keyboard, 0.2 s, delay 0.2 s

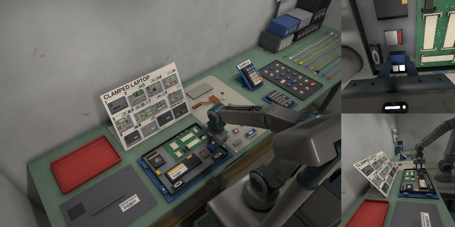R 181 942 670, 0 100 0, -60 0 80, 33. Base. Camera 986, -1 73 68, 100 2 0

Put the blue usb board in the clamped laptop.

> d1 f4 x33
